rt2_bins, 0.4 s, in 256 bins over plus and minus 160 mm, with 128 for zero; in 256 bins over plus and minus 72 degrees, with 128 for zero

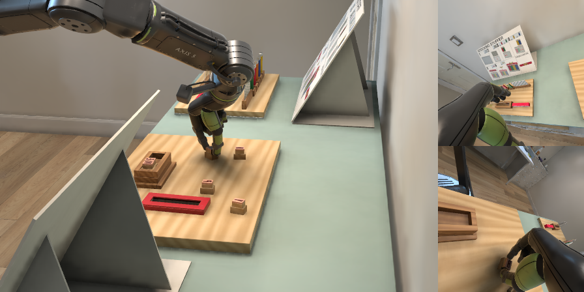R 475 -356 45, 18 7 -98, -25 97 3, 10, tips 16 28 124, 16 63 126, 6 43 74, -10 40 66, -21 39 60. L 425 -37 312, 0 0 -100, -100 0 0, 96, tips 15 12 123, 21 -106 124, 4 -106 125, -13 -107 122, -28 -104 102. Base. Camera 1 -1629 530, 34 88 -34, 93 -36 0

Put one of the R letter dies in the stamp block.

0 128 129 137 127 128 125 255 128 130 127 129 124 127 128 128 128 128 128 128 128 128 128 128 128 128 128 128 128 0 128 128 128 128 128 128 128 128 128 128 128 128 128 128 128 128 128 128
